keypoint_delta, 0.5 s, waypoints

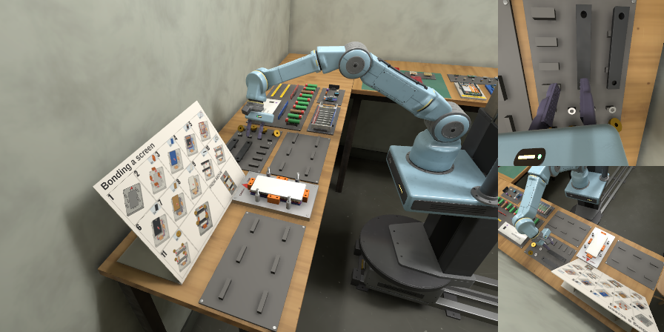R -15 556 950, -22 89 -41, -97 -16 17, 33. Base. Camera 619, -2 60 80, 100 3 0

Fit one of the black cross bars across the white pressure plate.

R481517532510488477514505497 B500500500
